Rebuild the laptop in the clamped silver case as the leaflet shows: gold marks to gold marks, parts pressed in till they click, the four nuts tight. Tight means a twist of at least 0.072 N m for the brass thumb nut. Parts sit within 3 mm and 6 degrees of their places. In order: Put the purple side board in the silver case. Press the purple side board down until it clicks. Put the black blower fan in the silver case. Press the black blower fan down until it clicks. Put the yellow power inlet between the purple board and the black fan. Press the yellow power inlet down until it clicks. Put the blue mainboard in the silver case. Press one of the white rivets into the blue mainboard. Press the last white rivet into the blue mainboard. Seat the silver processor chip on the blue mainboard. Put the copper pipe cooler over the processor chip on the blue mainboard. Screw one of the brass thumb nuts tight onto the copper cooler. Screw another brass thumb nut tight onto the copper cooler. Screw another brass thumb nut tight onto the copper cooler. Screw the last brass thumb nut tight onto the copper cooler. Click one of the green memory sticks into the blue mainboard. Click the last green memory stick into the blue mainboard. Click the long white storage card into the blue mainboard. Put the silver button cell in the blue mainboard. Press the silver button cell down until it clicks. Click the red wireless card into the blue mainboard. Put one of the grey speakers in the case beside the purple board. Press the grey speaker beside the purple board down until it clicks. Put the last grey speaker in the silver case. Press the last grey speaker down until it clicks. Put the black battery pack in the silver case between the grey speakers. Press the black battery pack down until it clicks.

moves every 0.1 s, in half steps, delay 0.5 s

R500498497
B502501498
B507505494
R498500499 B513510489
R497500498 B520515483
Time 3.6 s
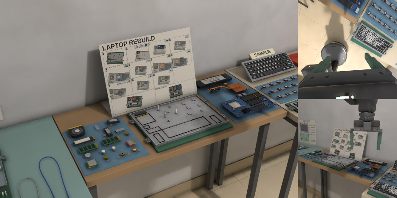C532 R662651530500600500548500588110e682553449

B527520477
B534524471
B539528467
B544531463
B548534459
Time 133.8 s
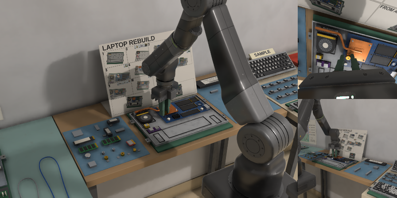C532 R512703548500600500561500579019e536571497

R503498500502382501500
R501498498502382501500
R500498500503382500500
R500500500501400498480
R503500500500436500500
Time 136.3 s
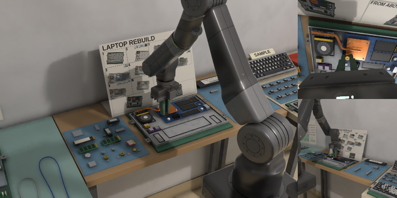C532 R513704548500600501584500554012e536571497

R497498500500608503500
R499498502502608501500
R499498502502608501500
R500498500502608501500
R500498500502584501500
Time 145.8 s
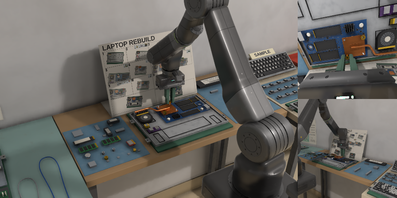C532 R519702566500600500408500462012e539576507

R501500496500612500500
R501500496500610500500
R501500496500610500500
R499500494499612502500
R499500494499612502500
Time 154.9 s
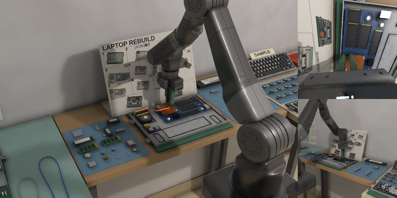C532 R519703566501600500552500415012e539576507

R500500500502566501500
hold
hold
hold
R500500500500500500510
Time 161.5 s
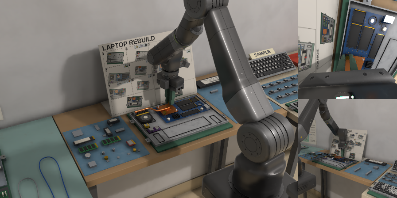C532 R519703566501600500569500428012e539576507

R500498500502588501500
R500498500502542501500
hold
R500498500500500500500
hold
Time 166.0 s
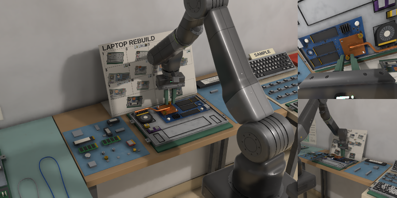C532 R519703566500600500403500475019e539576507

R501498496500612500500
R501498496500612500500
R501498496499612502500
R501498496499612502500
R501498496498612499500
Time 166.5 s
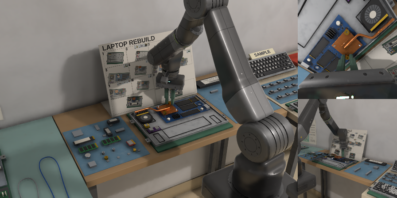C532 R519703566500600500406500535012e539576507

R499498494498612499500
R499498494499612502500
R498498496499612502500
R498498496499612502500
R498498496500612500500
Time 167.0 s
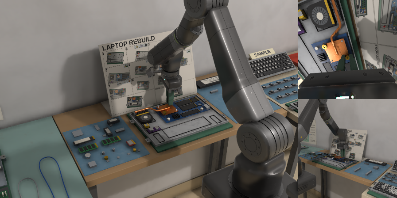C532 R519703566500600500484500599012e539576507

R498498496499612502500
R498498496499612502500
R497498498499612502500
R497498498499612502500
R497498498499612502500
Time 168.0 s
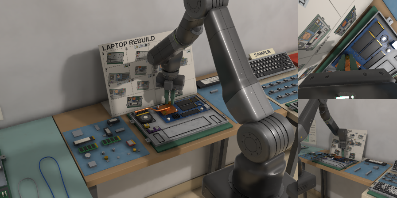C532 R519703566500600500593500462012e539576507

R500498500502610501500
R500498500500610500500
R501498498500612500500
R501498498500588500500
R501498498500542500500
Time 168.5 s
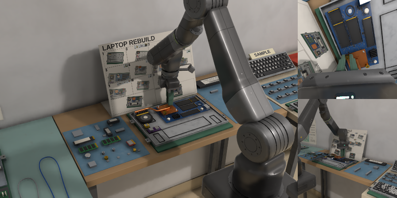C532 R519703566500600500513500401012e539576507

hold
hold
R501498498500500500510
R501498498502500501507
hold
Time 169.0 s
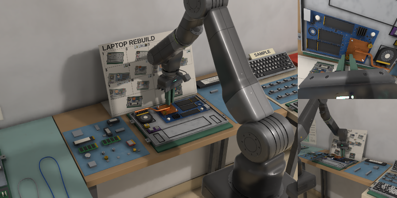C532 R519703566500600500430500429012e539576507

R501498498500500500500
hold
hold
R501498498500492500500
R500498500500450500500
R500500500500406500500
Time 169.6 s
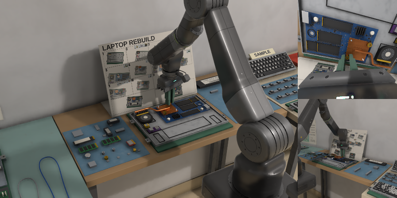C532 R519703566500600500429500430019e539576507

R501500498500386500500
R500498497502382501500
R498498499502382501500
R500498497500382500500
R501498498500382500500
R501498498500382500500
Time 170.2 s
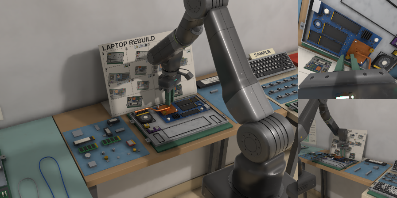C532 R519703566500600500458500409019e539576507

R501500498500382500500
R500500497500380500500
R500498497500380500500
R502498497500382500500
R502498497500382500500
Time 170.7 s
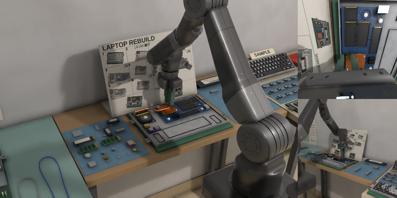C532 R518703566500600500563500422019e539576507

R502498497500382500500
R501498498500382500500
R501500498500382500500
R503500500500382500500
R504498498502382501500
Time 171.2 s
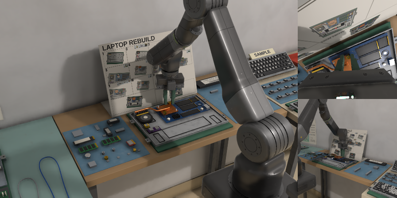C532 R518703566500600500597500523019e539576507

R503498500502382501500
R501498498500382500500
R501500498500382500500
R503498500500382500500
R503498500500380500500
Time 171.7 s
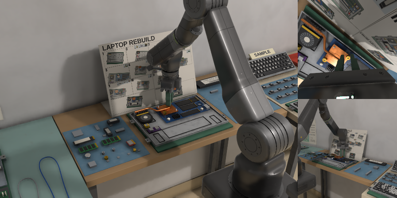C532 R518703566500600499522501598019e539576507

R500498500502386501481
R500500500502418501500
R501498498500460500500
R501498498500524500500
R501498498500580500500
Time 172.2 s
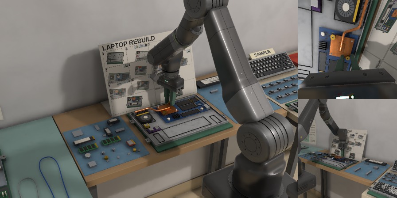C532 R519703566500600500422500563019e539576507

R501498498500604500500
R502498497500608500500
R502498497500608500500
R501498496500608500500
R501498496500606500500
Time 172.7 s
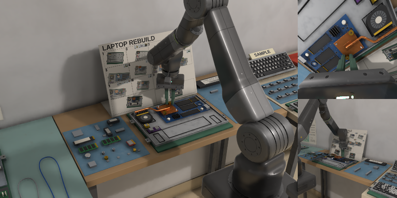C532 R519703566500600500401500517012e539576507

R501498496498606499500
R501498496498608499500
R499498494500608500500
R499498494499608502500
R499498494499608502500
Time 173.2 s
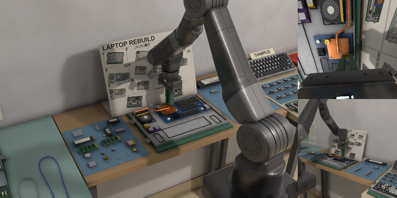C532 R519703566500600500452500588012e539576507

R498498496497608500500
R498498496497608500500
R498498496499610502500
R498498496500610500500
R497498498500608500500
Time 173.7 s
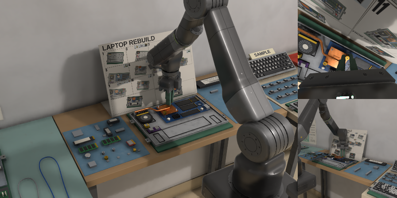C532 R519703566500600501557500582012e539576507

R497498498500608503500
R497498500500608503500
R497498500500608500500
R499498502500608500500
R499498502502610501500
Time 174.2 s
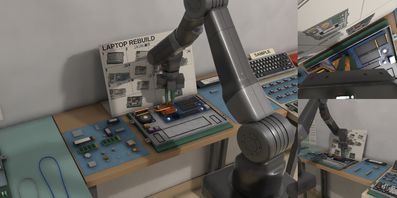C532 R519703566501600500600499495012e539576507

R500498500502610501500
R500498500502600501500
R500498500500562500500
R501498498500524500500
hold
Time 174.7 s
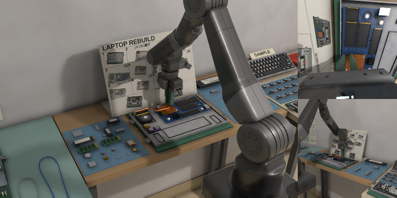C532 R519703566500600499549499413013e539576507

hold
R503498500500544500500
R503498500500580500500
R501498498500560500500
hold
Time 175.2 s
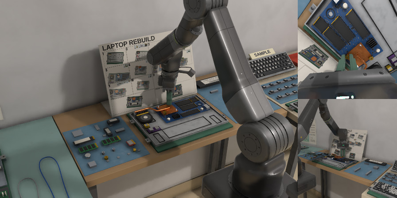C532 R518703566500600500482500402012e539576507

R501498498500504500500
hold
hold
R501498498500522500500
R501498498500540500500
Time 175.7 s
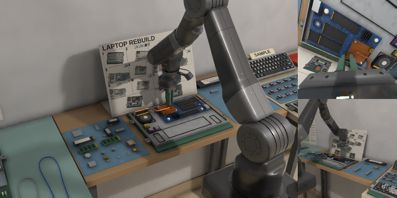C532 R519703566500600500447499415012e539576507

R501498498500530500500
hold
hold
R501498498500500500510
R501498498500500500507
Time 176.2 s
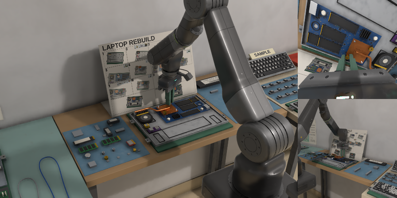C532 R519703566500600500444500417012e539576507

hold
hold
hold
hold
R501496498
R500480497
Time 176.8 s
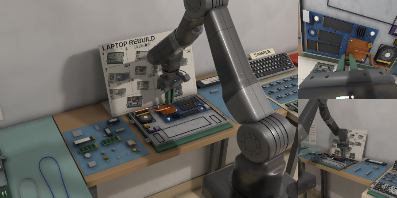C532 R519703566500600500430500428012e539576507

R495466489501496498500
R479468460503482492500
R463478429504468488500
R450488412503462485500
R446496407502460484500
R446498404500458483500
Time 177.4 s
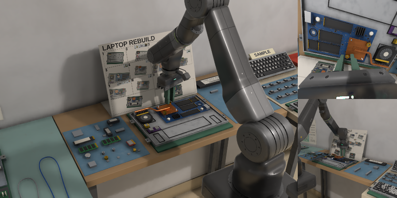C532 R518700566500600500430500428019e540575506

R449498404498458482500
R448500405498458482500
R448500405496458482500
R448500405494458481500
R448498405494460481500
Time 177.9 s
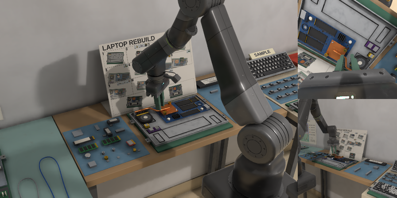C532 R507697546512599504457509410019e533570492

R448498405492460480500
R449500406491462481500
R454510413491464481500
R465520425490468483500
R483530455493482490500
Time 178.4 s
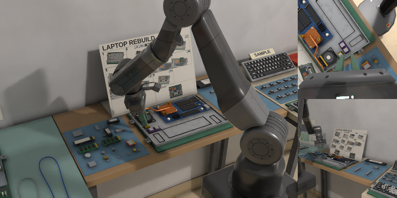C532 R492697520527596510497511401019e522570477

R502534484497494498500
R507524500
R506508502500500500500
hold
hold
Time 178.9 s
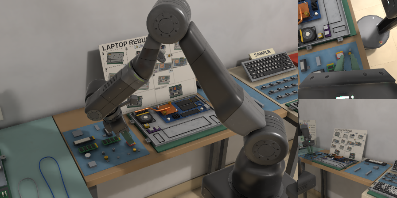C532 R480699498539591514530502404019e510575463

hold
R503500500499504502500
R503500500499508502500
R502500501500510500500
R503500500500510500500
R503502500499510502500
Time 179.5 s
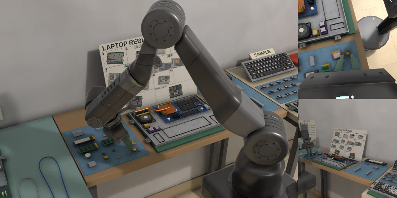C532 R480704497540590514532500405019e507578462

R503502500499510502500
R504504501500510500500
R507510500500508500500
R512518501500506500500
R513522502500502500500
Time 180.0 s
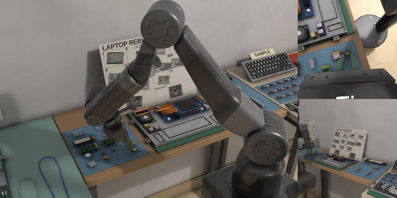C532 R480704497541591510525500403019e506578463

R509514501
hold
hold
R503498500500500500481
hold
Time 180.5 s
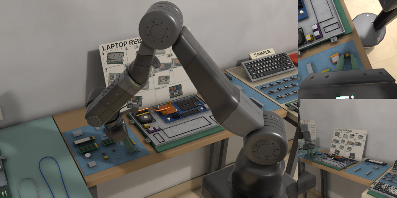C532 R482708497541591507518500402019e505580465

hold
hold
hold
hold
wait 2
R500488497500500503500
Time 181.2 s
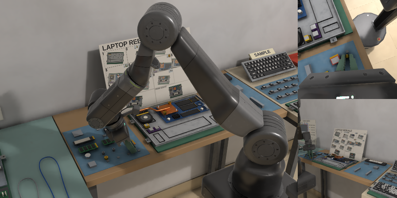C532 R482709497541591507518500402012e505581466

R497480498499500509500
R502484497496500519500
R508492499494500528500
R511496498494500535500
R512498497493500537500
R511498495493500537500
R510498497493500537500
R510498497493500537500
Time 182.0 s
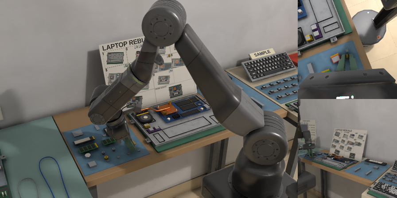C532 R482707497535594506518500402012e508577465

R511498495492500539500
R511498495492500539500
R511498498493500537500
R511498498494500535500
R512498497493500534500
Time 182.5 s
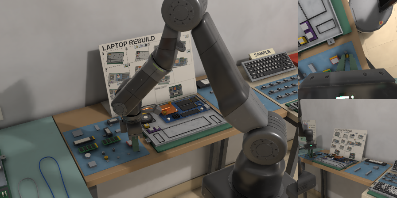C532 R484706496506600501518500402012e521568467

R511500495491500536500
R511500495491500536500
R508498496493498537500
R506496495493498537500
R501502496493500530500
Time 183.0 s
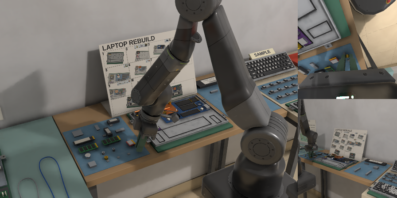C532 R487706495468594494518500402012e530564472

R492510497495500521500
R491510496498498513500
hold
hold
R501500498500500500513
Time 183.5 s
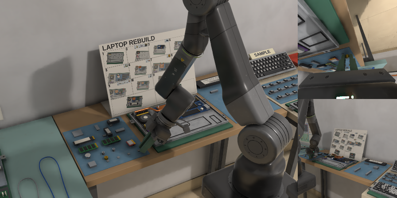C532 R489706494442581490518500402012e536567489

hold
hold
hold
R501498498
R506486499
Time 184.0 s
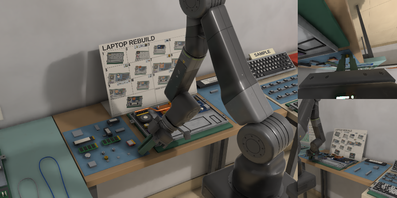C532 R488708494431572487518500402012e535571497

R512470501
R510472500510492497500
R504486501518482496500
R498496499524476495500
R500498500525474493500
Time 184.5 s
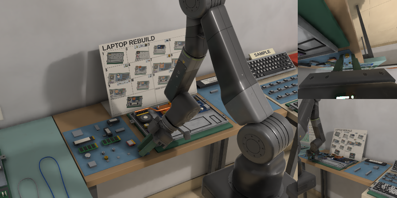C532 R488708494431572487518500402025e535572497

R502498497525472493500
R501500498525472493500
R501500498524472495500
R501498498522472494500
R501498498522470494500
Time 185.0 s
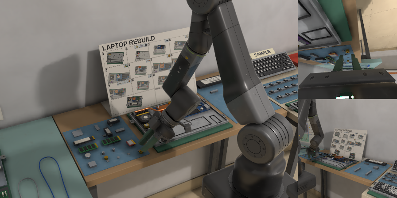C532 R489703494434574488527508404025e538566490

R500500500522470494500
R500500500522470494500
R501498498522470494500
R503498500520470492500
R501500498520470492500
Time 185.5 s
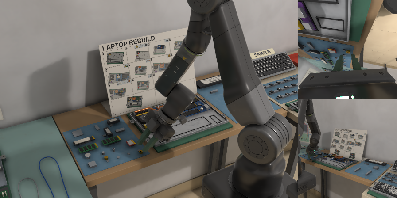C532 R489703494443581489554528420025e538564483

R501500498520470492500
R501500498517468493500
R501500498517468493500
R502500501517468493500
R503498500516468492500
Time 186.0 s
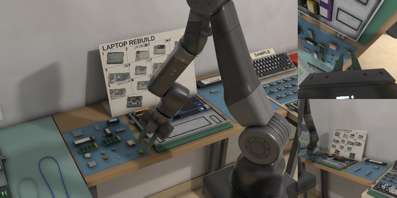C532 R489703494451587491576537446025e537562478

R501498498516468492500
R501498498516468492500
R501500498515468493500
R500500500513466492500
R502500501513466492500
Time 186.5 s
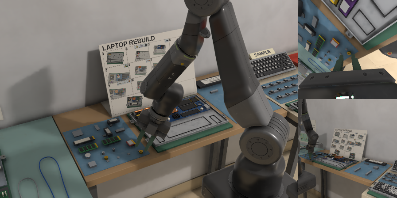C532 R489704494459591492590538478025e535562473

R503498500513466492500
R503498500511466491500
R501500498511466491500
R501500498510466493500
R501500498510466493500
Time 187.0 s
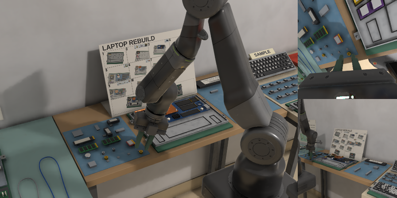C532 R489703494469595494594532512025e533562470

R503500500509466491500
R503498500507464490500
R502498501507464490500
R500500500509466491500
R501500498507466490500
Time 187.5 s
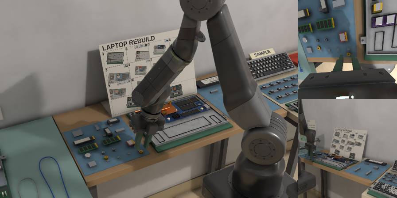C532 R489703494478597496587521545025e531562468

R503498500506464492500
R502498501504464491500
R500498500504464491500
R501500498504466491500
R503500500503472492500
